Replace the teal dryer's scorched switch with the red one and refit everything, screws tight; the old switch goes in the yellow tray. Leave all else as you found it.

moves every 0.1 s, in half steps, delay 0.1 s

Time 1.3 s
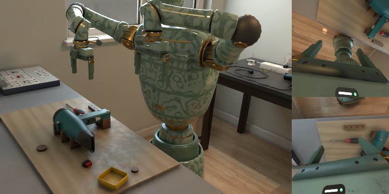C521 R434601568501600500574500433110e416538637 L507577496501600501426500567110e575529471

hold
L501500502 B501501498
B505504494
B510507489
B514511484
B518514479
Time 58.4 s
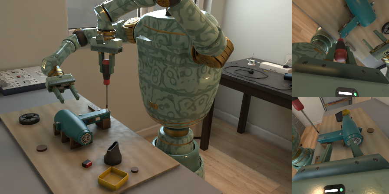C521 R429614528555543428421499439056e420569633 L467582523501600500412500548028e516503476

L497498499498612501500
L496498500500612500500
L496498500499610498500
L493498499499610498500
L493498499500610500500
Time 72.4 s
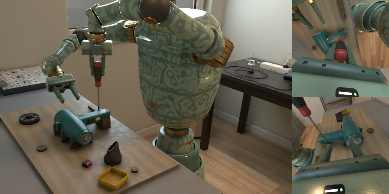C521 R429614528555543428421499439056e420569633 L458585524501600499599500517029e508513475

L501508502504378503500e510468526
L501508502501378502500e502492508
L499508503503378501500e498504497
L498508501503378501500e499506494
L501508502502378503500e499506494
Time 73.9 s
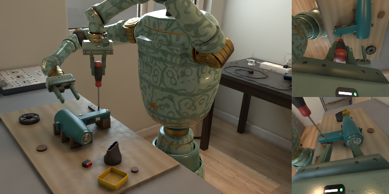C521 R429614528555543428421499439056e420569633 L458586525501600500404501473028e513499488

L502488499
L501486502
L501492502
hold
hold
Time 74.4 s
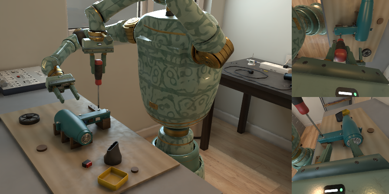C521 R429614528555543428421499439056e420569633 L458584525500600500407500464028e514498489

hold
hold
L502498499499546498500
L502498499499594498500
L501500497500612500500
L502500499500610500500e485540458
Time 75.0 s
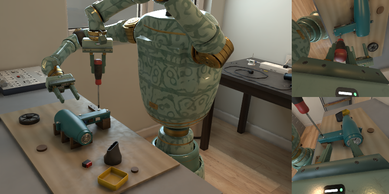C521 R429614528555543428421499439056e420569633 L458584525501600500400501498028e512501484

L502500499500610500500
L503498501500610500500
L502500499499612498500
L500500500497610499500
L500500500500610500500
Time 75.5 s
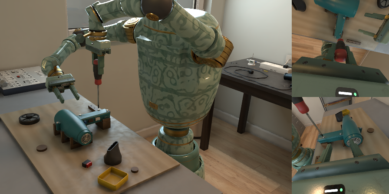C521 R429614528555543428421499439056e420569633 L458583524501600500448500586028e508514474

L500500500500610500500
L500500500499612498500
L501498502499612498500
L501500502500612500500
L500500500500612500500
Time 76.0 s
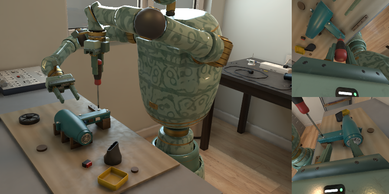C521 R429614528555543428421499439056e420569633 L458583525501600500548499588028e504527469

L500500500500610500500
L501500502500610500500e486554499
L501500502498612501500
L501500502498612501500
L501498502499610498500e487550510
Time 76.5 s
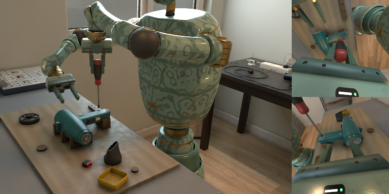C521 R429614528555543428421499439056e420570633 L457583525500600501600500501028e500541467

L501500502499612498500e488542511
L499500503500610500500e496518505
L501500502500610500500e500500500
L503498501500610500500e500498500
L503498501500610500500e500500500
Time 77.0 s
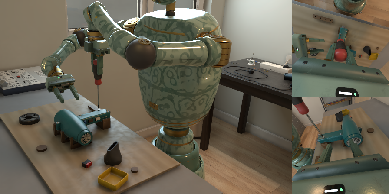C521 R429614528555543428421499439056e420569633 L457583525501600500552500414028e498549469

L501500502500610500500e500502500
L501500502500610500500e500502500
L503498501500612500500e500502500
L503498501500612500500e500502500
L503500501500610500500e500498500
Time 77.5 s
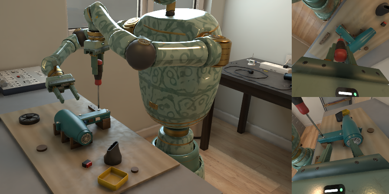C521 R429614528555543428421499439056e420569633 L458583525500600500452500412028e498549469

L502502499499604498500e500498500
L502506499499574498500
L501512502502540499500
L501508502500516500500
hold
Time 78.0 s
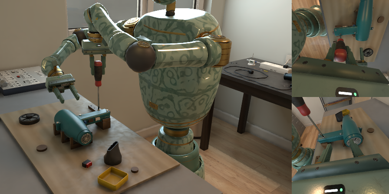C521 R429614528555543428421499439056e420569633 L458585525501600500404501471029e498552469

hold
L500502500
L500502500500492500500
L502504499501450502500
L502506499501404502500
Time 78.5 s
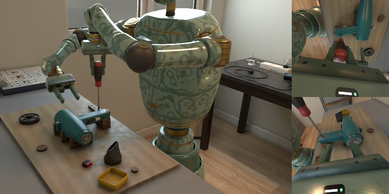C521 R429614528555543428421499439056e420569633 L458585525501600500406501466028e498551469

L502506499500382500500
L500506500499380498500
L500506500499378498500
L502506499501378497500
L502506499502378499500
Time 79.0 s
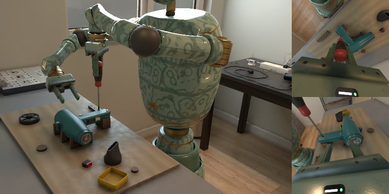C521 R429614528555543428421499439056e420569633 L458585525499600500485500401028e501538467

L503506501502380499500
L503506501501380497500
L503508501501378497500
L503508501502378499500
L503508501502378499500
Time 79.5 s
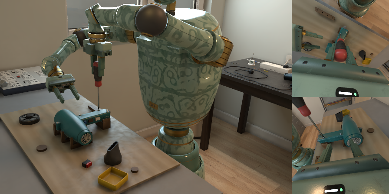C521 R429614528555543428421499439056e420569633 L458585524500600500582500443028e505524469

L501508502502380499500
L501508502502380499500
L502508503503378501500e516450532
L502508503503378501500e515454535
L501508502503378501500e508478518
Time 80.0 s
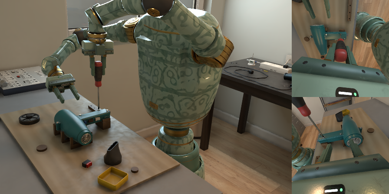C521 R429614528555543428421499439056e420569633 L458585524500600500587500548029e509510477

L501506502503378501500e501498502
L501506502503378501500e498504497
L501506502503378501500e498504497
L501506502501378502500e499500503
L500506500501380502500e499500503
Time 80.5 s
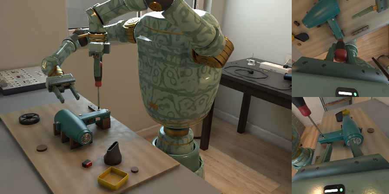C521 R429614528555543428421499439056e420569633 L458585524501600500494500600028e510506479

L500506500503378501500e499502498
L500506500503376501500e498504497
L500506500501378502500e498498505
L501506502500380500500
L501506502500380500500
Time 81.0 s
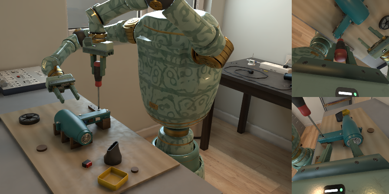C521 R429614528555543428421499439056e420570633 L458585525500600501408500538028e511506480

L501508502500384500500
L500508500500416500500
L500506500500452500500e501492513
L500496500500480500500
L502488499e501502490
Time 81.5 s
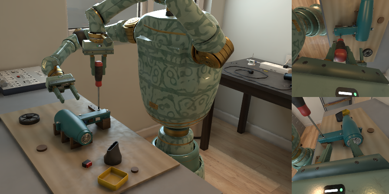C521 R429614528555543428421499439056e420569633 L458585525500600500406500466028e513498489

L502486499500498500500
hold
hold
hold
hold
L501498502500546500500
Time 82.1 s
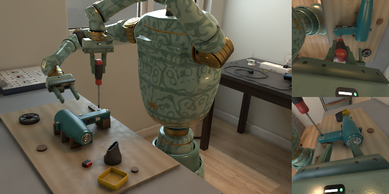C521 R429614528555543428421499439056e420569633 L458584524500600500407500465028e514498488

L501498502500592500500
L500500500500610500500
L502500499499610498500
L502498499499610498500
L500500500500612500500
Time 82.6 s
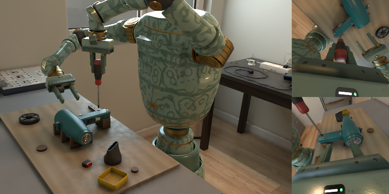C521 R429614528555543428421499439056e420569633 L458583525500600500408500538028e510507478

L500500500500612500500
L502500499498610501500
L500500500500610500500
L501500502499612498500
L500500500499612498500
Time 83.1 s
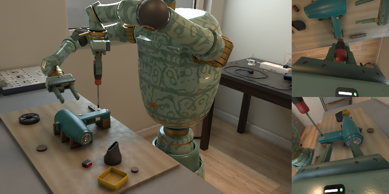C521 R429614528555543428421499439056e420569633 L458583525500600501487499599028e506521470

L501498502500610500500
L501498502500610500500
L501500502498612501500
L501500502498612501500e485558497
L501500502499612498500
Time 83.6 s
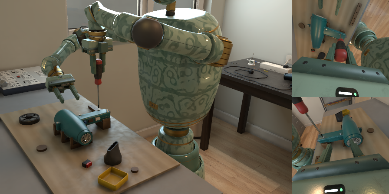C521 R429614528555543428421499439056e420569633 L458583525500600500580500561028e502534467

L500500500499610498500
L500500500500610500500
L501500502500612500500
L501500502500612500500e492530507
L501498502500610500500e496514505
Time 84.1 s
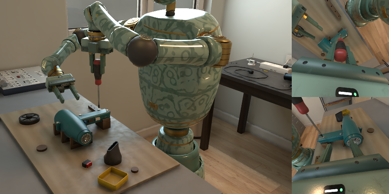C521 R429614528555543428421499439056e420569633 L458583525500600500592500461028e499547468

L501498502500610500500e497504504
L501500502500610500500e502494499
L501500502500612500500e502494499
L503498501500612500500e500498500
L503498501500610500500e500502500
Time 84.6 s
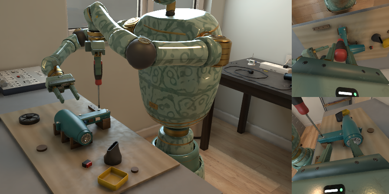C521 R429614528555543428421499439056e420569633 L458583525501600500512500401028e499548469

L501500502500610500500e500502500
L501500502500612500500e500502500
L503500501500612500500e498504501
L502500499500606500500e498504501
L502506499500574500500e500504500
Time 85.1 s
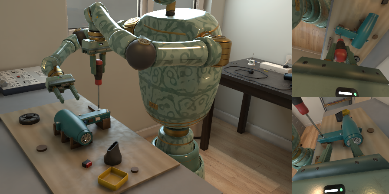C521 R429614528555543428421499439056e420569633 L458583525500600500421500439028e498549469

L503512501500538500500
L503508501500514500500
L501504502500504500500
hold
hold
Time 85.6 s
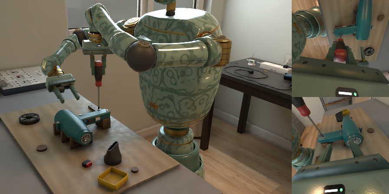C521 R429614528555543428421499439056e420569633 L458585525500600500404500473028e498550469

L500504500502450499500
L500506500503400501500
L500506500500380500500
L500506500500378500500
L500506500502378499500
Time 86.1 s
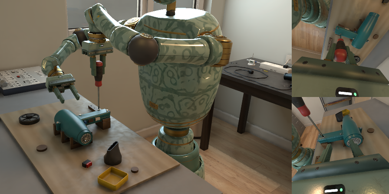C521 R429614528555543428421499439056e420569633 L458585525500600500434500425029e500543468

L502506499502378499500
L503506501502380499500
L503506501502378499500
L501506502501378497500
L501506502502378499500
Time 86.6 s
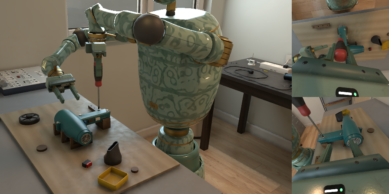C521 R429614528555543428421499439056e420569633 L458585525499600500539501408028e504528468

L504506503502378499500
L504506503502378499500
L502508503502378499500
L501508502503378501500
L501508502503378501500e517450534
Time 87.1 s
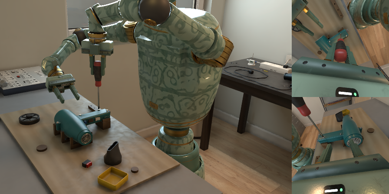C521 R429614528555543428421499439056e420569633 L458585524500600499600500494028e507514474

L501506502503378501500e513464527
L501506502503378501500e505486513
L501506502503378501500e502496503
L501506502503378501500e500500500
L501506502501378502500e498504497
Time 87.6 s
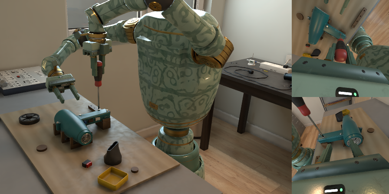C521 R429614528555543428421499439056e420570633 L458585524501600500548500588028e510506480

L501506502501378502500e497506495
L501506502501378502500e497506495
L501506502501378502500e500500500
L500506500501376502500e501498502
L498506501501378502500e500500500
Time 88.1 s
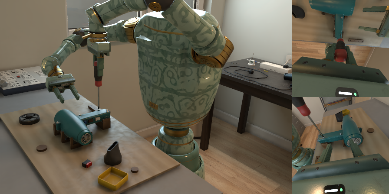C521 R429614528555543428421499439056e420569633 L458585525501600500442500582028e510506480

L498506501501378502500
L500506500501378502500
L501508502501386502500
L501508502500416500500
L500506500500452500500
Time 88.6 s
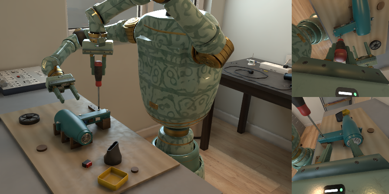C521 R429614528555543428421499439056e420569633 L458585525500600500401500486028e513500486

L500496500500478500500
L500486500
hold
L503492501
hold
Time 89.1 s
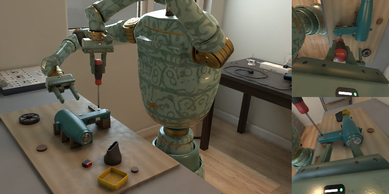C521 R429614528555543428421499439056e420569633 L458584525500600500407500464028e514498489

hold
hold
L500498500500546500500
L500496500499594498500
L501496497499612498500
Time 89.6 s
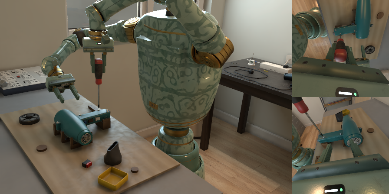C521 R429614528555543428421499439056e420569633 L458583525500600500401500487028e514499487

L502494499500610500500
L499494498500610500500
L498496497499610498500
L493498492499610498500
L491498492500610500500
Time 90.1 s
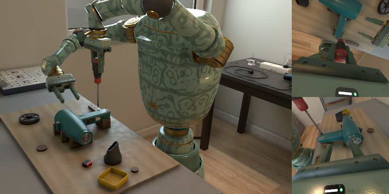C521 R429614528555543428421499439056e420569633 L458582524501600500440500580028e509511475

L487498489500610500500
L486498487500610500500
L483498487500612500500
L482500485498610501500
L482500485498610501500
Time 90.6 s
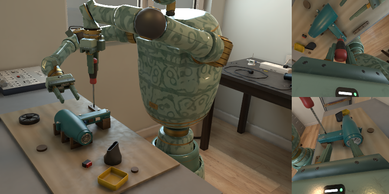C521 R429614528555543428421499439056e420569633 L453581521500600501539499592028e504526469

L482498485499610498500
L479498484499612498500
L479498484500612500500e482554505
L481498483498610501500e485556506
L482498485498612501500
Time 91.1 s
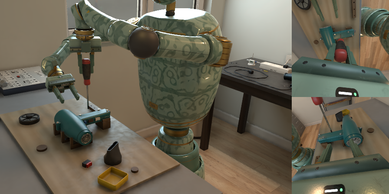C521 R429614528555543428421499439056e420569633 L448581516501600501599499513028e500540468

L483498487500610500500
L483498487500610500500e496516505
L487500489500612500500e497500504
L488498491500612500500e499498503
L492498493500612500500e499500503
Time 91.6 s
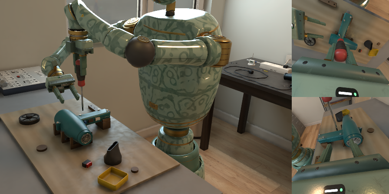C521 R428614528555543428421499439056e420569633 L443581512501600500561500420028e498547470

L494498494500610500500e500502500
L496500497500610500500e500502500
L499502498500612500500e500504500
L500502500500612500500e502502499
L503502501500610500500e503504496
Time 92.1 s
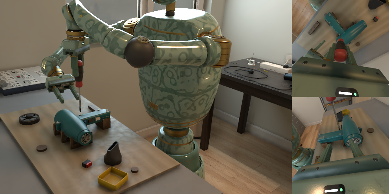C521 R428614528555543428421499439056e420569633 L441581511501600500462500408028e497548471

L503502501500612500500
L503502501500606500500
L501502502500574500500
L501500502500540500500
L501498502499516498500
